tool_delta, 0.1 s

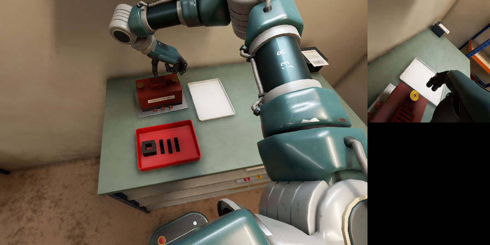R -57 435 497, -1 100 0, 97 1 26, 78, tips 15 0 124, 24 93 125, 7 93 126, -9 41 63, -22 40 57. Base. Head -24 57. Camera 604, 0 84 54, 100 0 0

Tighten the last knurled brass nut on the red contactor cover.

R491485488500499451501t500499500i500501500m500501500r500500502l500500500 B500500500
